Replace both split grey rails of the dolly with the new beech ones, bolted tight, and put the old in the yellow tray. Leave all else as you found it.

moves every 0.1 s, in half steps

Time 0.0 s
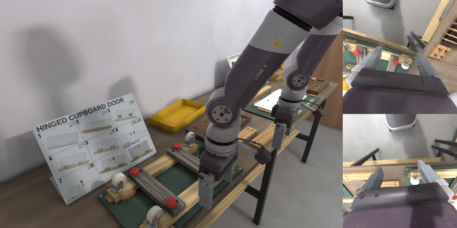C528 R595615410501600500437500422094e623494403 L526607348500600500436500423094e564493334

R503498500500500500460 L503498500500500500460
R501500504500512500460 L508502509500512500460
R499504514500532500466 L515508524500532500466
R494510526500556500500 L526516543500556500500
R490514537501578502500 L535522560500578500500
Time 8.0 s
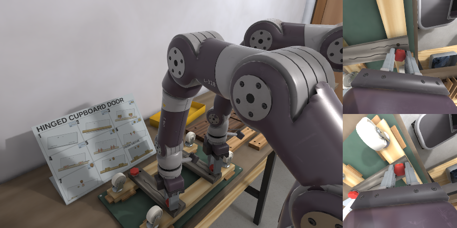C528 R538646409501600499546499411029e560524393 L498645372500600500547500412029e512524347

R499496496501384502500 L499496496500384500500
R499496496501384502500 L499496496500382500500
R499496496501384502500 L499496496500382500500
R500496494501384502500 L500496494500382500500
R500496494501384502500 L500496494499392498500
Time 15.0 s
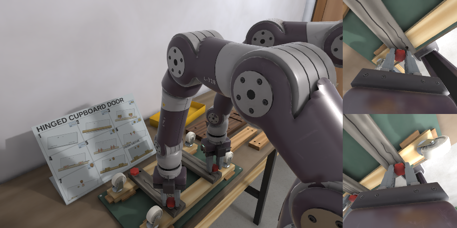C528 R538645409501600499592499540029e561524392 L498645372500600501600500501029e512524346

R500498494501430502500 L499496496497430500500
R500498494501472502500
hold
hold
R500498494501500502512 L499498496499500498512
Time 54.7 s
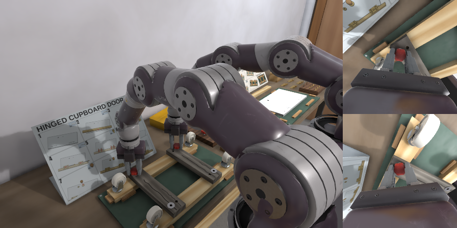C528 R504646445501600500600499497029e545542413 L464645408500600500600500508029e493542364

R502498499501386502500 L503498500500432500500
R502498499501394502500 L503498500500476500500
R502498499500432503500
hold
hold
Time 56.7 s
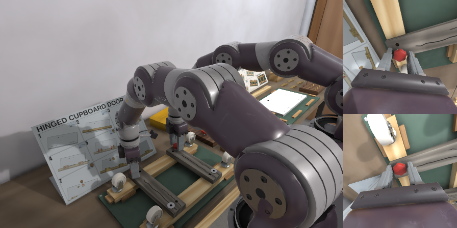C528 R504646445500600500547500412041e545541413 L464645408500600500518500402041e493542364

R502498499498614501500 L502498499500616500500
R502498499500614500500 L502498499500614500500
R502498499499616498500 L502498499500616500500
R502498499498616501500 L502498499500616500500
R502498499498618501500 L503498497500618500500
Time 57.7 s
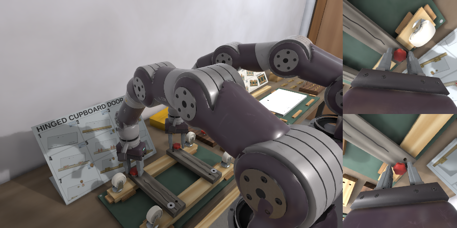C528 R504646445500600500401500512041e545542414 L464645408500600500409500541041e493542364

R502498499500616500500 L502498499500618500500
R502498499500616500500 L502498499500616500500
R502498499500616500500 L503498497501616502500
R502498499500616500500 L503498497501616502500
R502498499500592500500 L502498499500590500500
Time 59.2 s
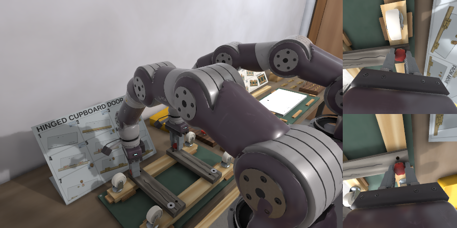C528 R504646445500600500425500566029e545542414 L464645408500600500449500586029e493542364

R503496497502386499500 L502496499501384502500
R503496497502384499500 L502496499500386500500
R503496497502384499500 L502498499498386501500
R503496497503382500500 L502498499498382501500
R503496497503384500500 L502496499498384501500
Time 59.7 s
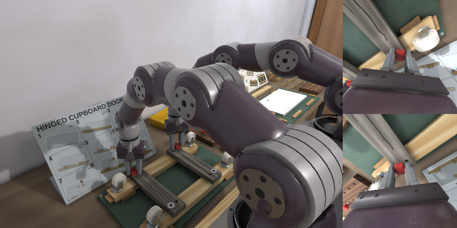C528 R504646445500600499407500463029e545542414 L464645408500600500400500493029e493542364

R503496497503386500500 L502498499500386500500
R503496497503386500500 L502498499500386500500
R504496499503384500500 L502498499500384500500
R504496499503382500500 L502498499500384500500
R504496499501382502500 L502498499498382501500
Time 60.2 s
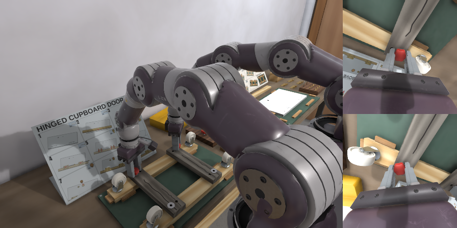C528 R504646445500600500489500401029e545542413 L464645408500600501459501409029e493542364

R504496499500384500500 L502498499498382501500
R504496499503384500500 L502496499498384501500
R504496499501384502500 L502496499498386501500
R503496500501386502500 L502496499498386501500
R503496500503386500500 L502496499498384501500
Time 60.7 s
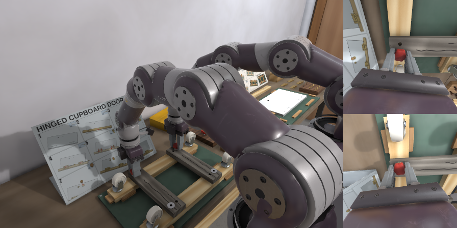C528 R504646445501600499583499445029e545542414 L464645408500600500563500422029e493542364

R503496500501386502500 L502496499500386500500
R503496500501382502500 L502496499500384500500
R503496500501384502500 L502496499500384500500
R503496500501386502500 L502496499500386500500
R501496502501410502500 L502496499500410500500
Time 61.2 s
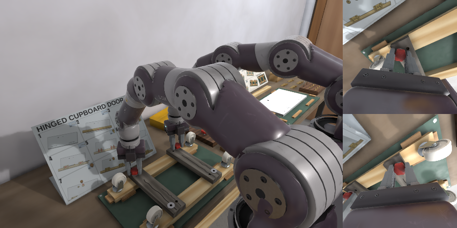C528 R504646445501600499588499548029e545542413 L464645408500600501598500519029e493542364

R501496502501456502500 L502496499500456500500
hold
hold
R500496500501500502512 L502496499500500500512
hold
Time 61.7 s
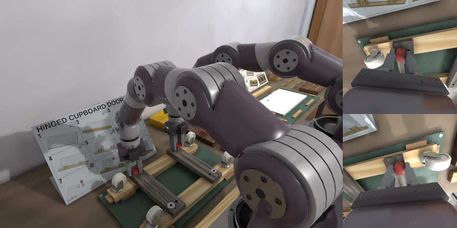C528 R504646445501600500577500564041e545542413 L464645408500600500593500537029e493542364

R502498499
hold
R502498499501508502500 L502500496499508498500
R502498499501548502500 L503500497499548498500
R503498497498592501500 L502498499500592500500
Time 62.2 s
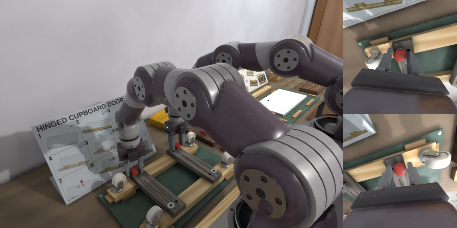C528 R504646445500600500585500552041e545541413 L464645408500600500597500523041e493542364

R503498497498614501500 L502498499501612502500
R502498499500616500500 L502498499500614500500
R502498499500616500500 L502498499500616500500
R502498499500614500500 L502498499500616500500
R502496499498614501500 L502496499500614500500
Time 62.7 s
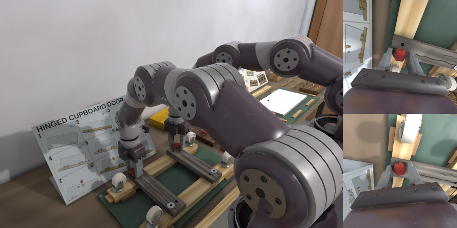C528 R504646445500600501586500449041e545541413 L464645408500600500567500425041e493542364

R502496499498616501500 L503498497499616498500
R502498499497614500500 L503498497499614498500
R502498499499614498500 L502498499502614499500
R502498499500616500500 L502498499502616499500
R503498497500616500500 L500498497500616500500
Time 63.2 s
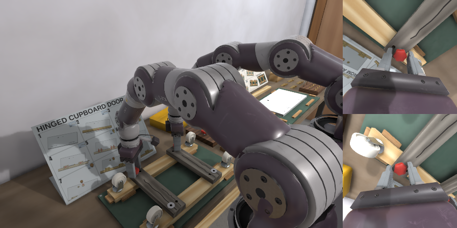C528 R504646446500600500495500400041e545541414 L464645408500600500464500407041e493542364

R503498497498616501500 L502498499500616500500
R502498499498616501500 L502496499500616500500
R502498499500616500500 L502498499500616500500
R502498499500616500500 L502498499500616500500
R502498499498616501500 L503498497500616500500
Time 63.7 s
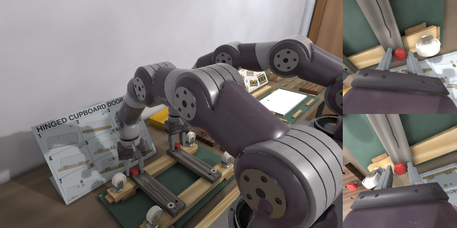C528 R504646445500600500409500460041e545541414 L464645408500600500401500489041e493542364

R502498499498614501500 L503498497500614500500
R502498499500616500500 L502498499500616500500
R502498499500614500500 L502498499500614500500
R502498499500614500500 L500498497500614500500
R503498497500614500500 L502498499500614500500
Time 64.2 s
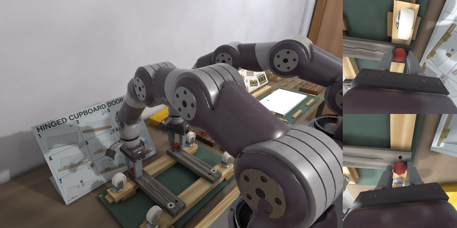C528 R504646446500600500421500562041e545542414 L464645408500600500444500583041e493542365

R503498497500616503500 L502496499500616500500
R502498499500608503500 L502496499500608500500
R502496499500566500500 L502498499502566499500
R502496499500524500460 L502498499503526500460
R500498497500504500500 L500498497501504502500
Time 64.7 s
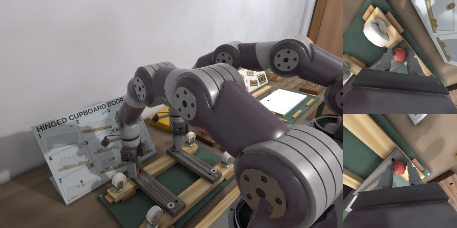C528 R504645445500600500483500599029e545541414 L464645408500600500515500599031e493542364

hold
hold
R502498499500492500500 L502498499500492500500
R502498499500452500500 L502498499500452500500
R502498499502408499500 L502498499500408500500
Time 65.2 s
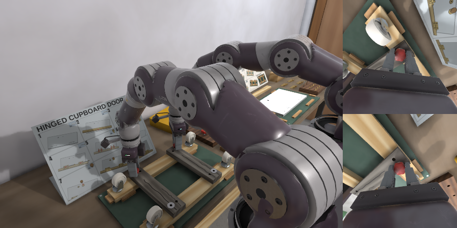C528 R504645445500600500469500595029e545541414 L464645408500600500500500600029e493542364

R502498499502386499500 L502498499500386500500
R502498499502384499500 L502498499500384500500
R502498499502384499500 L502498499500384500500
R503498497503384500500 L502498499500384500500
R503498497503384500500 L502498499500384500500
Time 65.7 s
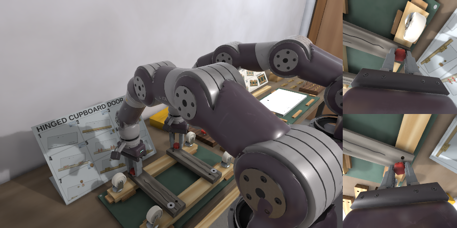C528 R504645446500600499402500518029e545541414 L464645408500600500412500547029e493542364

R503498497503382500500 L502498499500384500500
R503498497503382500500 L502498499500384500500
R504498499503386500500 L502498499500384500500
R504498499503386500500 L502498499500384500500
R504498499503382500500 L502498499500384500500
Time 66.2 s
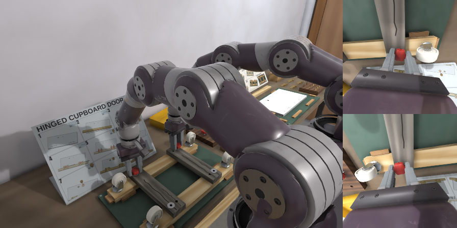C528 R504645445500600499439500421029e545541414 L464645408500600500418500443029e493542364

R504498499501384502500 L502498499499384498500
R506498500501384502500 L503498500499384498500
R506498500501384502500 L504498499500384500500
R506498500501386502500 L504498499500386500500
R506498500503384500500 L504498499500382500500
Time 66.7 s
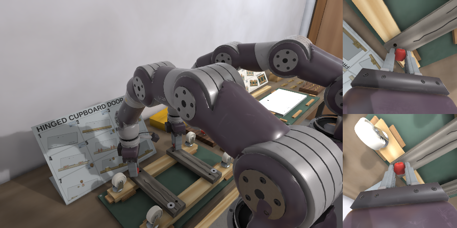C528 R503645445500600499542499409029e545541414 L463645408500600500512500401029e493542364

R507498502501384502500 L503498500500384500500
R505498503501384502500 L503498500500386500500
R505498503503384500500 L503498500500384500500
R505498503503384500500 L503498500498384501500
R504498505501386502500 L503498500498384501500
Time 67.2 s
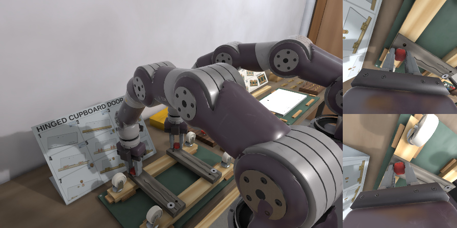C528 R504645445501600499600499495029e545541414 L464645408500600500594500465029e493542364

R504498505501384502500 L503498500500384500500
R503498503501390502500 L503498500500392500500
R503498503501432502500 L503498500500432500500
R503498503501476502500 L503498500500474500500
hold
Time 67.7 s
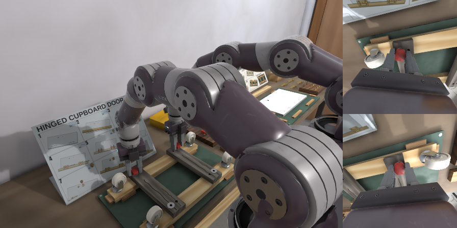C528 R504645445501600499577500564029e545541414 L464645408500600500593500537029e493542364

R503498503501500502500
R503498503501500502512 L503498500500500500512
hold
L503498500
hold
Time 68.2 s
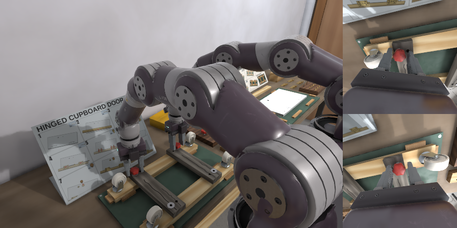C528 R504645446500600500577500564041e545541414 L464645409500600500593500537041e493542364

R500498497501510502500 L502498496500508500500
R500498497501550502500 L502498496500548500500
R502496499500592500500 L502498499500592500500
R502498499500612500500 L502498499500614500500
R502498499498614501500 L502498499500614500500
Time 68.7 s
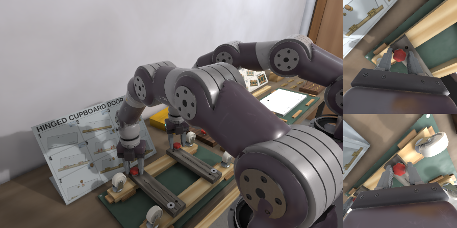C528 R504645446500600500599500512041e545541414 L464645408500600500598500481041e493542364

R502498499498614501500 L502496499500614500500
R502498499500616500500 L502496499500616500500
R503498497500616500500 L500498497500618500500
R502498496498614501500 L500500497500614500500
R502498499498614501500 L503498497499614498500
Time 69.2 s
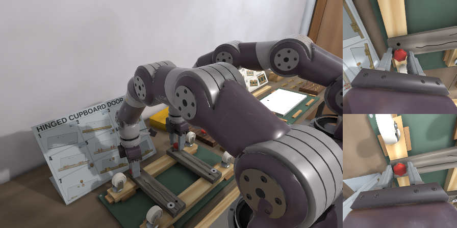C528 R504645445500600500556500417041e545541414 L464645408500600500528500404041e493542364

R502498499499616498500 L503498497499616498500
R502498499499616498500 L502498499500616500500
R502498499498616501500 L502498499500614500500
R502498499498616501500 L502498499500616500500
R503498497500614500500 L502498499500616500500
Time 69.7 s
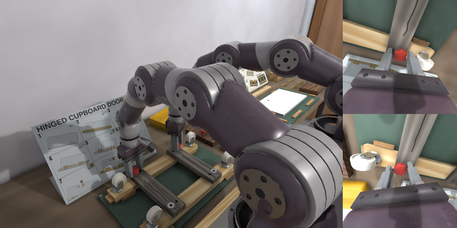C528 R504645446500600500453500412041e545541414 L464645409500600500428500430041e493542364

R502498499500616500500 L500498497500616500500
R500498497500616500500 L500498497500616500500
R500496497498616501500 L502498499500616500500
R502498499498616501500 L502498499500616500500
R502498499500616500500 L503496497500614500500
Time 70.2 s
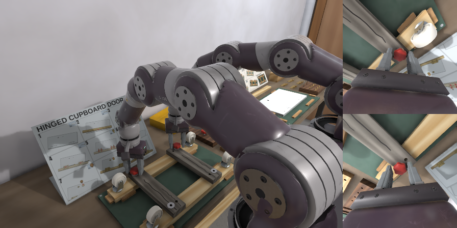C528 R504645446500600499400500501041e545541414 L464645408500600500405500531041e493542364

R502498499500616500500 L503498497500616500500
R502498499500614500500 L502498499500614500500
R502498499500614500500 L502498499500614500500
R502498499501616502500 L502498499500616500500
R503498497501608502500 L500498497500608500500
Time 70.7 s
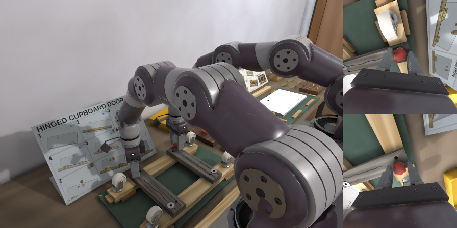C528 R504645446500600500455500590041e545541414 L464645408500600500485500599041e493542364

R503498497498566501500 L500498497500566500500
R502496499500524500460 L502498499500524500460
hold
R500498500
hold
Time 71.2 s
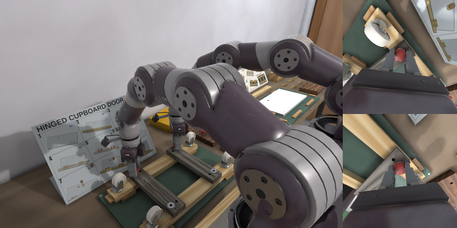C528 R504645445500600500484500599029e545541414 L464645408500600500514500599029e493542364

R500498500500492500500 L502496499500492500500
R500498500500452500500 L502496499500452500500
R500498500500408500500 L502496499500408500500
R502498499501386502500 L502496499501388502500
R502498499501384502500 L502496499501386502500
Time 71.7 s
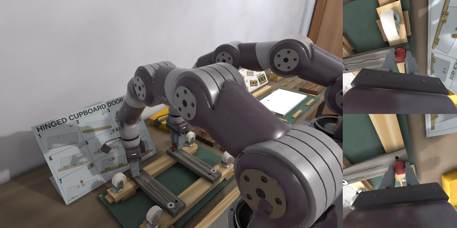C528 R504645446500600500433500574029e545541414 L464645408500600500458500591029e493542364

R502498499502384499500 L502496499500384500500
R503498497502384499500 L502496499500384500500
R503498497502382499500 L502496499500384500500
R503498497502384499500 L502496499500384500500
R503498497502384499500 L502496499498384501500
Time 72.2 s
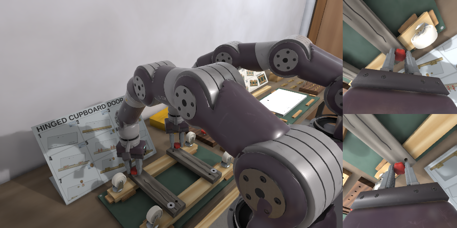C528 R504645446500600499403500475029e545541414 L464645408500600500400500506029e493541364

R505498496503382500500 L502496499498382501500
R506498498503384500500 L502496499500384500500
R506498498500384500500 L502496499500386500500
R506498498500386500500 L502496499500386500500
R507498499502384499500 L503496500498384501500
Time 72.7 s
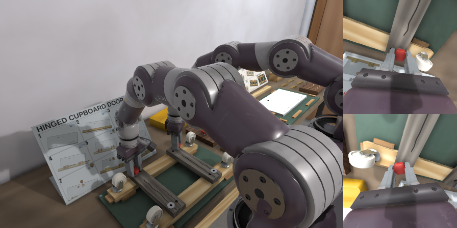C528 R503645445500600500478500402029e545541414 L464644408500600500450500414029e493541364

R507498499503384500500 L503496500498384501500
R506498500501384502500 L504496499500384500500
R506498500502384499500 L503496500498384501500
R507498502503386500500 L503496500498384501500
R507498502503384500500 L503496500498384501500
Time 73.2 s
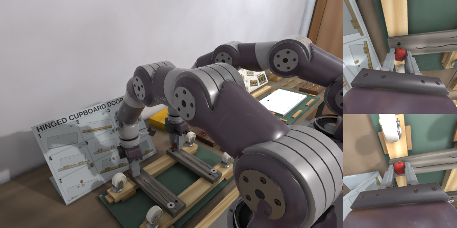C528 R503645445500600499576499436029e545541414 L464644408500600500554500416029e493542364

R505498503503384500500 L503496500498386501500
R505498503503384500500 L503496500498384501500
R505498503503384500500 L503496500498384501500
R504498505503384500500 L503496500498384501500
R503498503501392502500 L503496500500392500500
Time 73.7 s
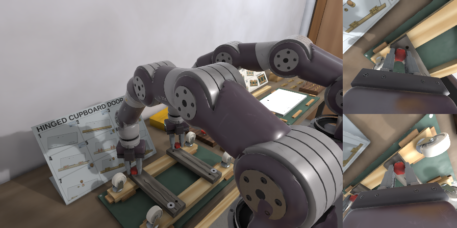C528 R504645445501600499593500538029e545541414 L464644408500600500600500508029e493542364

R503498503501432502500 L503496500500432500500
R503498503503474503500 L503496500500474500500
hold
hold
R503498503501502502512 L503496500500500500512
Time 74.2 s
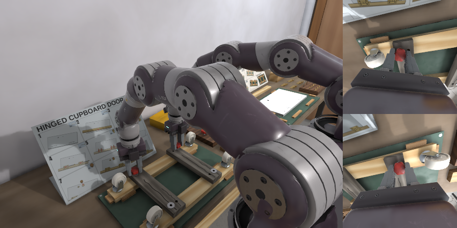C528 R504645445501600499577500564029e545541414 L464644408500600500593500538029e493541364

hold
R501498502
R502498499501500502500
R500496497501508502500 L502498496500508500500
R500496497500548500500 L500498497500550500500
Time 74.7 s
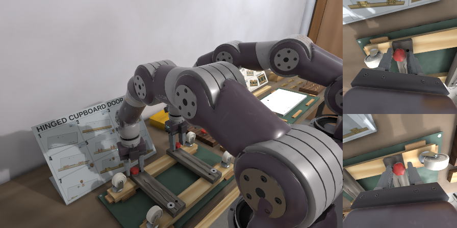C528 R504645446500600500579500562041e545541414 L464644408500600500593500536041e493541364

R502498499500592500500 L502498499500592500500
R502498499500612500500 L502498499500612500500
R502498499500616500500 L503498497500616500500
R502498499500616500500 L503498497500616500500
R503498497498616501500 L502498499500616500500
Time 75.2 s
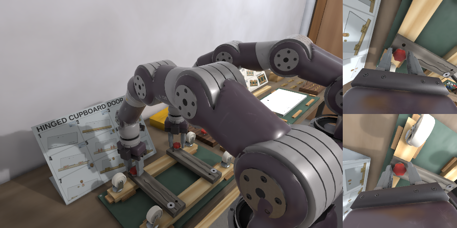C528 R504645446500600500595500469041e545541414 L464644408500600500581500442041e493541364

R502498499498616501500 L502498499500616500500
R502498499500614500500 L502498499500614500500
R502498499500614500500 L500498497500614500500
R500498497500616500500 L500498497500616500500
R503498497498616501500 L503498497499616498500
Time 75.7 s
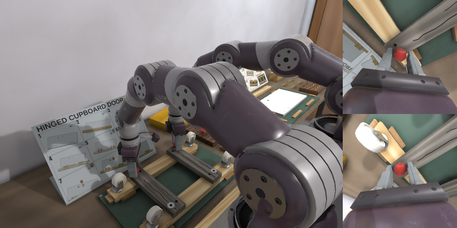C528 R504645446500600500516500401041e545541413 L464644408500600500485500401041e493541364

R503498497498614501500 L503498497499614498500
R502498499498614501500 L502498499500614500500
R502498499499616498500 L502498499500616500500
R502498499499618498500 L502498499500618500500
R500498497498614501500 L500498497500614500500
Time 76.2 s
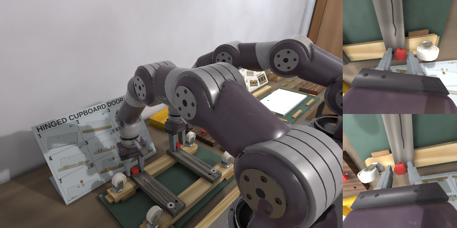C528 R504645446501600500420500440041e545541414 L464644409500600500406500467041e493542364

R502498499500616503500 L500498497500616500500
R502496499500616500500 L503498497500616500500
R502496499500616500500 L503498497500616500500
R502498499500616500500 L502498499500616500500
R502498499498616501500 L502498499500616500500
